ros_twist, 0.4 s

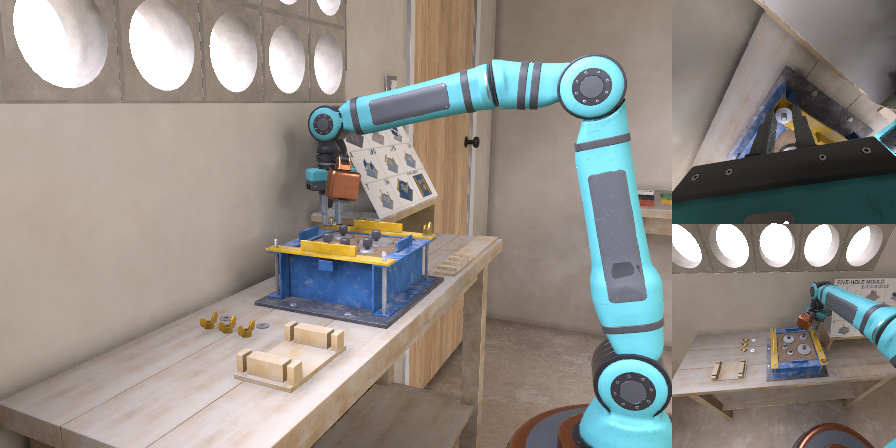R 720 -47 121, 0 0 -100, -80 -60 0, 23. Camera 304 1252 385, 29 -94 -20, -96 -30 -1

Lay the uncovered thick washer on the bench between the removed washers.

twist: {linear: {x: 0.010, y: 0.057, z: 0.081}, angular: {x: 0.00, y: 0.00, z: -0.07}}
gripper: {position: 0.000}
